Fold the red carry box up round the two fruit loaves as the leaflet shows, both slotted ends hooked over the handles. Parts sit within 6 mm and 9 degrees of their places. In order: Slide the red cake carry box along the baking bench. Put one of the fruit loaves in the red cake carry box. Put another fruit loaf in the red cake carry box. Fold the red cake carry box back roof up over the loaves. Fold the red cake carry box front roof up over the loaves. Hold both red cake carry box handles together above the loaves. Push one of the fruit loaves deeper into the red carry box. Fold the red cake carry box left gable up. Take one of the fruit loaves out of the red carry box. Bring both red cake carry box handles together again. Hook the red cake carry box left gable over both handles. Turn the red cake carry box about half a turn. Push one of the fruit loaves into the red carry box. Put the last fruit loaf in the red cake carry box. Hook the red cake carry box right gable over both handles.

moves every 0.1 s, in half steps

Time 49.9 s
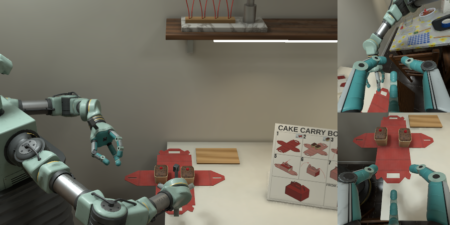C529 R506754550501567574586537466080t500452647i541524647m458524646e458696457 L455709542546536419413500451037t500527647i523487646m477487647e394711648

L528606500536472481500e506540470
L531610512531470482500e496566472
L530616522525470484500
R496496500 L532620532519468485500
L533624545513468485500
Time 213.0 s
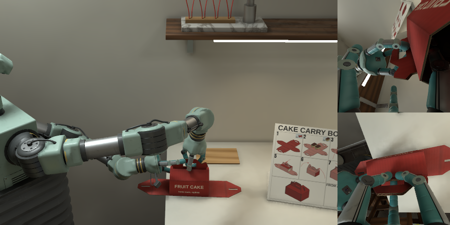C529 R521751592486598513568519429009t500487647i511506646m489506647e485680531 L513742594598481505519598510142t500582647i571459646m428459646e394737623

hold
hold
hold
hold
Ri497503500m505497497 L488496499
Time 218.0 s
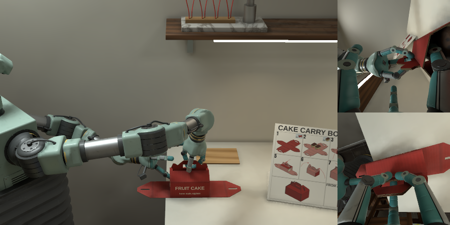C529 R521751591486598513568519429010t500487647i510506646m488506647e485680529 L507741588595491470505599484142t500585645i571459646m428459646e389734639

L446496498506488498500t500502499
Ri497507500m507494496 L440496499508486501500t500502499
L436498499512486503500t500502499
L436500501516486503500t500502499
Rm507494496 L438502501518488505500e483488533
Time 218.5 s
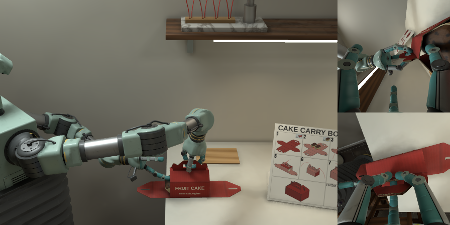C529 R521751591486598513568519429010t500487647i511506647m488506647e485680529 L496740588597492478506599490142t500583646i571459646m428459646e385735646

L446502502518490505500e488488527
L458500503514492505500e492488519
Rm507494496 L474500502510494503500e495494512
Lt500499501
Lt500497501
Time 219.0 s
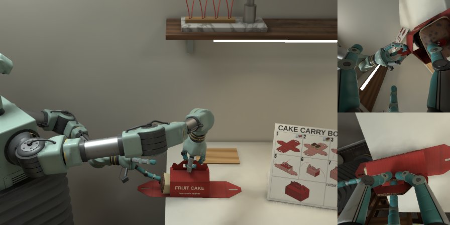C529 R521751591486598513568519429010t500487647i511507647m489506647e485680529 L489742589598497483503600499142t500586645i571459646m428459646e383733650

Lt500496502
Ri496506500 Lt500496501
Lt500496501
Lt500504498i501500499m498499498
Lt500496501i494504502m505503502
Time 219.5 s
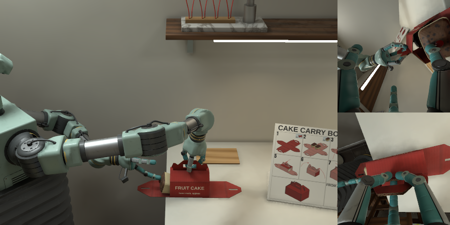C529 R521751591486598513568519429010t500487647i511507647m489506647e485680529 L488742589599497483503600500142t500584646i571459646m428459646e383733650

Lt500491504m506503503
L496496500t500491504i494504503m506503503
Lt500491503i494503502m506504502
Lt500491503i494503502m506504502
Lt500491503i494503502m506504502
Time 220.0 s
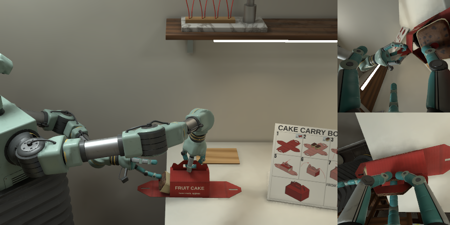C529 R521751591486598513568519429010t500487647i511507647m489506647e485680529 L488741589599497483503600500131t500575649i562464649m436464649e383733650

Lt500491503i494504502m507503502
Lt500491503i494504502m507503502
Ri496505500 Lt500491502i494504501m507504501
Lt500491502i493504501m506504501
Rm507494495 Lt500491501i493503501m506504501
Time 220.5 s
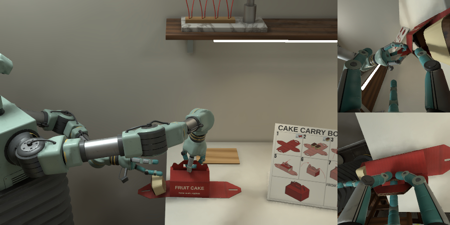C529 R522751591486598513568519429010t500487647i511507647m489507647e485680529 L488741589599497483503600500110t500562653i555469651m445468652e383733650

Ri496505499 Lt500492501i493503501m506504501
Li493504501m506504501
Lt500495500i494504500m507504500
Rm506494496 Li494504500m507504500
R496498500500500500500 L496500500496498502500t500497500i494504500m507504500
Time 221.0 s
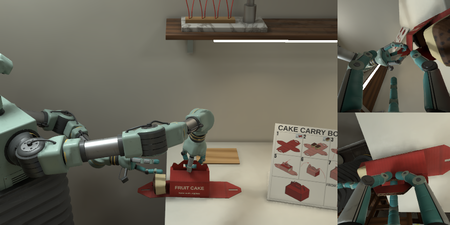C529 R521751591486598513568519429009t500487647i511507647m489506646e485680529 L488741589599497483503600500088t500552654i545474653m454474653e383733650

R496500500500498500500 L496506500488496503500t500496500i494504500m507504500
R496502500500494500500 L496514498477492506500i494504500m507504500
R496506500500492500500 L498522496469488510500i494504500m507504500
R496508500500488500500 L498526496465486511500t500498499i493503499m506503499e495544465
R496512500500486500500m506495497 L498528496461484511500t500498499i493503499m506503499e493544461
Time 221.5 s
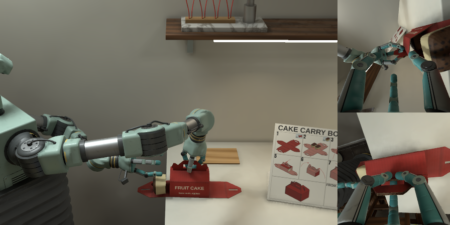C529 R522752591486598513571519432009t500487647i511506646m489506646e485681530 L488745589599500489499599485069t500547654i535480652m465480652e382740646

R494514500500486500500 L498530498461484511500t500497499i494503499m506503499
R494514500498486500500 L498530498459484513500t500496499i494504499m506504499
R496512498498488500500 L498530498459484513500t500496499i494504499m506504499
R496510494498490500500 L496530496459484513500t500496499i494504499m505503499
R497508492500492500500 L496530496459484513500t500496499i494504499m504502499e493536457
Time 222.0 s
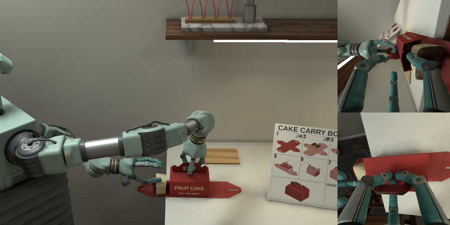C529 R521754591485598511577519439009t500487647i511507646m490505646e485682532 L489752588600507499493590456052t500541652i526485651m473485651e379749638

R497508490500494500500m505497498 L498530496461484513500t500496499i494503498e495530460
R497508490500494500500i496504500 L498530496461484513500t500497499i494503498m502501499e495528458
R497506490500494500500m505498498 L498532498461484513500t500498499i494503498e493528457
R497506492500494500500m504499498 L498532498459484513500t500499499i494503498e493528457
R497506492 L500534498459482513500t500499499i494503498m501501499e495526456
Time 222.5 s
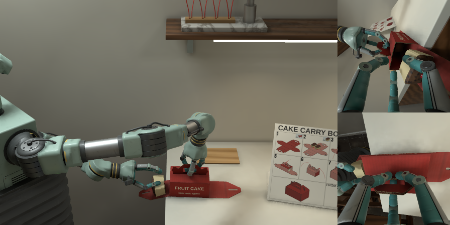C529 R521755589484598511580519442008t500487647i511507647m490504646e485683531 L488758588598517507492573432036t500531649i518490648m476486650e377755629

R497508492498496500500m504499499 L500534498459482513500t500500499i494503498m501501499
Rm503500499 L502534498461484513500t500500499i494504498m501501499
L500530498465486513500t500501499i494504497m502501499
R498504498500498500500m503501499 L500526500471488510500i495504497
L500520500481492507500i494503497m501502499
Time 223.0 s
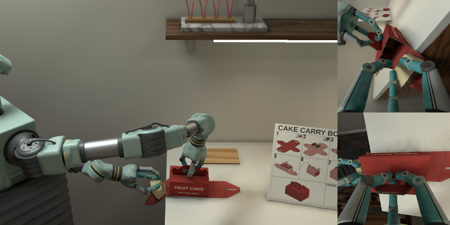C529 R521756589484598510581519444008t500487647i511507647m490504646e485683530 L488764588595528511495552414023t500524645i509495645m480486648e376760621

Rm503502500 Li494503497m500503499
Ri497503500 Li494503497
Rm503503501 Li495503497
Li495503497
Rm502504501 Lt500506502i495503496
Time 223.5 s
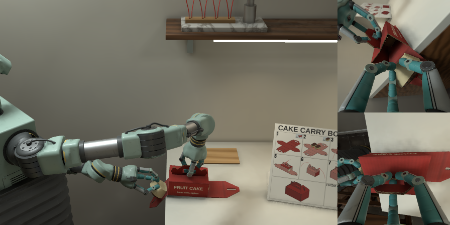C529 R521755589484598510581519444008t500487647i510507647m490504646e485683530 L488766588595530512496548412015t500522644i501499641m482485647e376760620

Li495503496
Rm502505500 Li495503496
Li495503496
Rm502506500 Li495503496
Ri498503500 Li495503496
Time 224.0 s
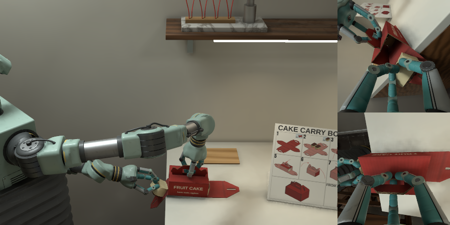C529 R521756589484598510581519444008t500487647i510506647m490505646e485683530 L488766588595530512496548412018t500522644i494503635m482485647e376760620

Li495503495
Ri499503500m501505501 Li496503495
Li496502495
Li497502496m499501500
Ri500504500 Lt500507503i497501497
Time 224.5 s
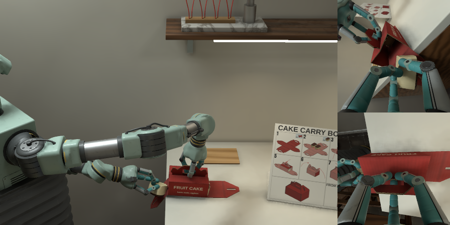C529 R521756588484598510581519444008t500487647i509506646m490506646e485683530 L488766587595530512495548412022t500520643i488507628m480489647e376760620

Ri501504500 Lt500507503i498501497
Lt500507503
Lt500507503i499500498
Ri501503501m500504502 Lt500505501i499500498
Rm500503502 Lt500503500i499500498
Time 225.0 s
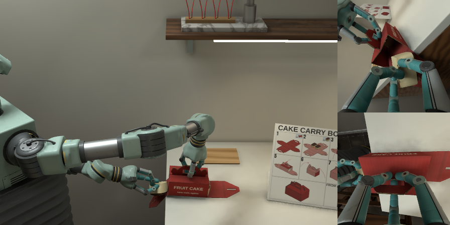C529 R521756588484598510581519444009t500487647i510507646m490507646e485683530 L488766587595530511495547412023t500519642i486508624m480489647e376760620

Lt500503500i499500498
Rm500503501 Lt500503500i499500498
Ri501503502 Lt500503500i500500498
Ri502503502 Lt500502500i500500498
Rm499502500 Lt500502500i500500498
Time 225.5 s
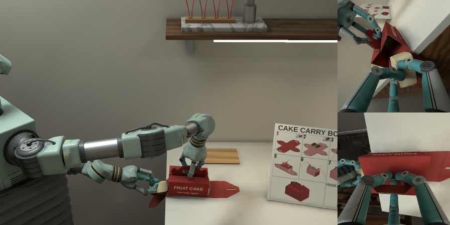C529 R521756588484598510581519444009t500487647i510506646m489507647e485683530 L488766587595530511495547412022t500517637i485508621m480488647e376760620

Lt500502500i499501498
Li499501498
Lt500502501i499501498
Rm501501500 L502502504i500500498
Ri503503502 Li500500498
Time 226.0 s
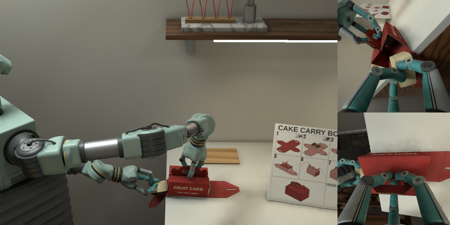C529 R521756588484598510581519444010t500487647i510506646m488508647e485683530 L488766587595530511495547412022t500516634i484509618m481488647e376760620

Li500500498
Rm501500500 Li500500498
Li500500498
Ri503504503m502500500 Li500500498
Li500500498
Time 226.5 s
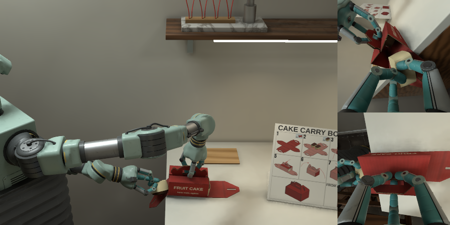C529 R521756588484598510581519444010t500487647i511505646m488507647e485683530 L488766587595530511495547412021t500515634i484509615m481487647e376760620

Ri503505503 Li500500498
Ri503505502m502500499 Li500500498
Li500500498
Rm502499499 Li500500498
Ri503506502 Li500500498
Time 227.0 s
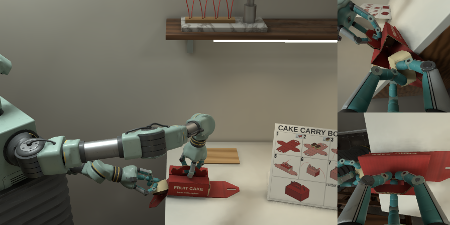C529 R521756588484598510581519444009t500487647i511505647m489507647e485683530 L488766587595530511495547412022t500515634i484510611m481487646e376760620

Li500500498
Li500500498
Ri504506502 Li500500498
Le507490511
Le516476525
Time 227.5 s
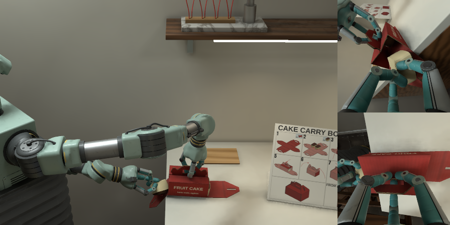C529 R521756588484598510581519444009t500487647i511506647m489507646e485683530 L488766587595530511495547412022t500515634i483510608m482487646e376760620

Ri503506502 Le525464538
Le531454544
Ri503506502 Le533454543
L504502506502498504500
Ri503506502
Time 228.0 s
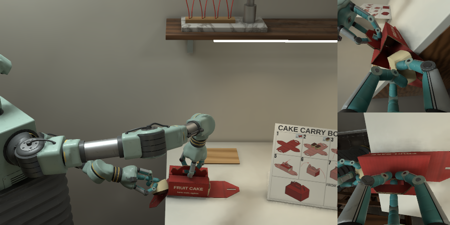C529 R521756588484598510581519444009t500487647i511506647m489506646e485683530 L488766587595530512496548412022t500515634i483510608m482487646e381753627

R500502498 L506500504502500506500
L508498505501500508500
R502502498m501500500 L510496505501500510500
Rm500500501 L512496505501500512500
L512496505501500512500
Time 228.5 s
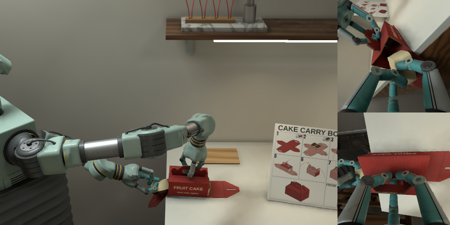C529 R521756588484598510581519444010t500487647i512507647m489505646e485683531 L489765587593536511493547412022t500515634i483510608m482487646e383751627

R502502498m500501500 L514496507503500514500
Ri502505502 L514496507503500514500e524472500
R504502498 L515494507503500514500
Ri501504501m501502500 L514494507503498514500t500503502
L514494507503498516500
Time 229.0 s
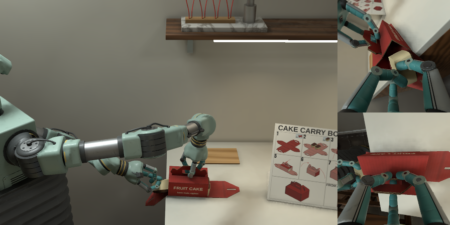C529 R522756588484598510581519444011t500487647i512508647m488505646e485683531 L492763587589544511488546412021t500515634i483510608m481488646e387746627

R502502498 L514494507503498516500
R502502498i501503501m501502500 L514494505503500516500
Rm502503500 L514494505503500514500e526464498
R502502498 L516494505501500514500e528458500
L516496505503500514500
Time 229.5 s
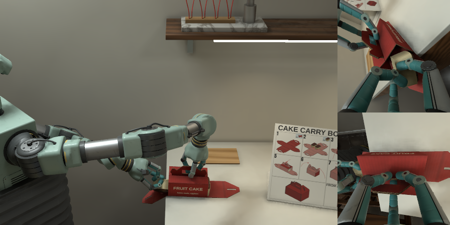C529 R522756588484598510581519444010t500487647i512507647m489506646e485683531 L494762587584552512484546412022t500515633i483510608m480488647e392740625

R502500498i500503501 L516494505503500516500
R502500498 L515496507503500516500
R502500498i500502501 L514496505501500514500
R502502498 L514496505501500512500
L512498503501500512500
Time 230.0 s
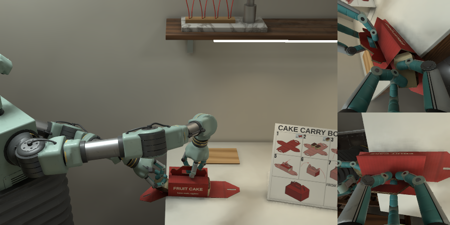C529 R523756588484598510581519444009t500487647i511507647m489506646e485683532 L497761587578561512479544413022t500515633i483510608m480489647e396734623

L510498503501500510500e519470489
L508498503503500508500e518466495
R500500498 L506498504502500506500e516468499
Rm501503501 L504498504502500504500e514472501
R500500498
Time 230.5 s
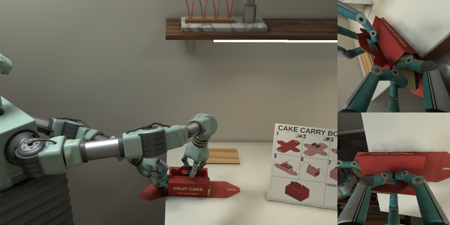C529 R523756588484598510581519444009t500487647i511506647m489506646e485683532 L499761588574566512477543413022t500516634i483510608m480489647e399728622

Ri502503501
hold
hold
hold
hold
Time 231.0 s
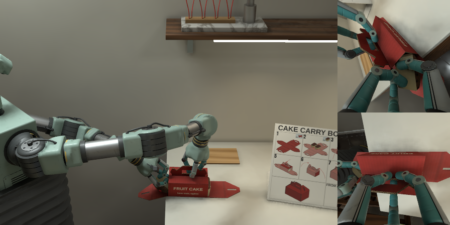C529 R523756588484598510581519444010t500487647i511507647m489506647e485683532 L500761588574566512477543413022t500516634i483510608m480489647e400727622

hold
hold
hold
hold
Rm501503500 B501499500
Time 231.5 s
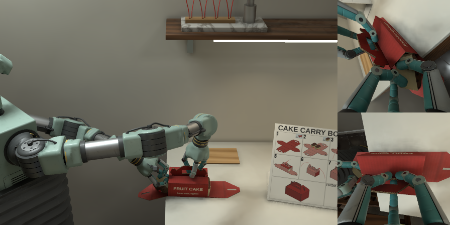C529 R523756588484598510581519444010t500487647i511507647m489506647e485683532 L500761588574566512477543413022t500516634i483510608m480489647e400727622

B502498500
B504497500
Ri500502501m502502500 B505497500
B506496500
Ri500502501 L500500502t500503502 B506495500
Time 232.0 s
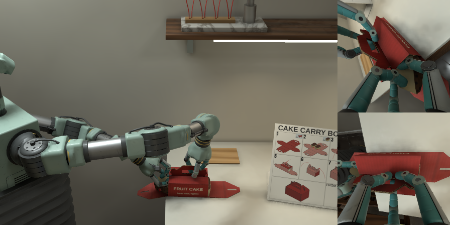C529 R526756589484598510581519444010t500487647i511506647m488506647e487684532 L502761588574566512477543413023t500516634i483510608m480489647e402727623

Ri501503500 Lt500504502 B507494500
Lt500505502 B507494500
Rm503502499 B508494500
B508494500
Lt500502500 B508494500
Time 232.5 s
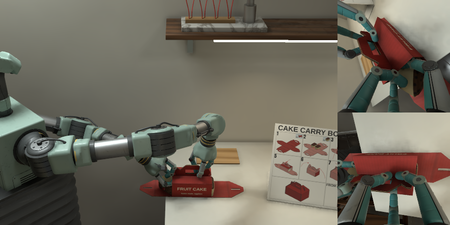C529 R531756589484598510581519444010t500487647i511506646m488507647e493684533 L507761588574566512476542413025t500519636i483510608m480489647e408727623

Rm504502499 Lt500500499i500500501 B508494500
Lt500498499 B508494500
Ri501503502 Lt500497499 B508494500
Rm503501500 Lt500496499i500500502 B507494500
Rm503501500 B507494500
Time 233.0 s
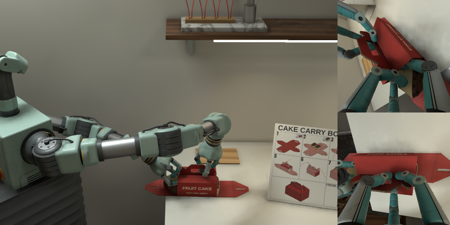C529 R536756590484598510581519444009t500487647i511506646m489507646e498683533 L513761589574566512476543413023t500516634i483510609m480489647e413727624

Lt500499500i500499500 B506495500
Lt500502501i500500499 B505496500
Lt500504501 B504497500
Lt500505501 B503498500
Rm502501500 Lt500505501
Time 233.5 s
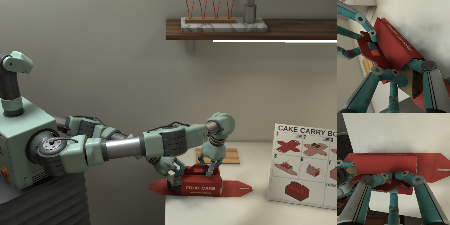C529 R539756590484598510581519444009t500487647i511506647m490506646e501683533 L516761590574566513476543413024t500518635i483510609m480489647e416727624

hold
Lt500502501i500500499
Rm502501500 Lt500500501
Lt500498501i500499500
Lt500496500i500500501
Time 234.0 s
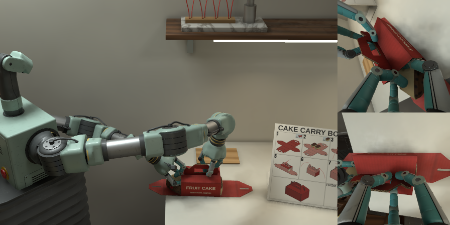C529 R539756590484598510581519444009t500487647i511506647m489506647e501683534 L516761590574566513476543413024t500518635i483510608m480489647e416727624

Rm501501500 Lt500496500
Lt500497499
Ri501504501 Lt500499499
Lt500502500
Lt500504500
